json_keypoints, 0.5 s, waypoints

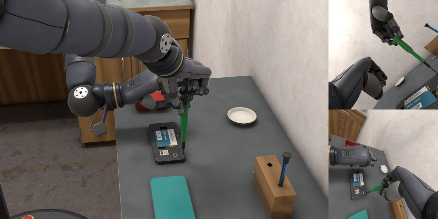R 494 -152 1018, 9 1 -100, 49 87 5, 1, tips 13 38 124, 15 62 125, 7 45 62, -10 43 56, -21 40 52. L 490 -35 961, 83 26 -49, -51 2 -86, 0, tips 21 -44 81, 17 -48 124, 6 -44 74, -10 -40 66, -23 -38 60. Base. Camera 509 -868 1489, -6 83 -56, 100 7 -1
{"right": {"points": [484.1, -153.1, 1137.8, 489.4, -161.0, 1017.7, 499.5, -143.2, 1018.7], "thumb": [13.4, 37.9, 123.9], "index": [15.3, 62.2, 124.9], "middle": [6.7, 44.7, 62.3], "ring": [-9.9, 42.6, 56.3], "little": [-21.1, 40.2, 52.5]}, "left": {"points": [389.9, -66.1, 1020.4, 484.6, -35.2, 952.8, 494.9, -35.6, 969.9], "thumb": [21.1, -44.0, 80.6], "index": [17.2, -47.9, 124.4], "middle": [6.1, -43.7, 74.1], "ring": [-10.2, -40.4, 66.4], "little": [-22.6, -38.3, 60.1]}, "base": [0.0, 0.0, 0.000]}

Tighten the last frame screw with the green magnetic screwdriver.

{"right": {"points": [484.1, -151.7, 1134.9, 487.4, -161.0, 1014.9, 501.5, -146.9, 1015.9], "thumb": [16.6, 55.6, 117.2], "index": [18.3, 42.6, 117.8], "middle": [6.6, 44.3, 63.1], "ring": [-10.5, 42.1, 56.7], "little": [-20.4, 40.2, 52.7]}, "left": {"points": [390.2, -66.8, 1020.2, 484.9, -35.8, 952.6, 495.2, -36.2, 969.8], "thumb": [21.1, -43.9, 80.6], "index": [16.8, -47.8, 125.0], "middle": [5.9, -43.9, 74.8], "ring": [-9.9, -40.3, 66.1], "little": [-22.6, -38.4, 60.0]}, "base": [0.2, -0.1, 0.000]}
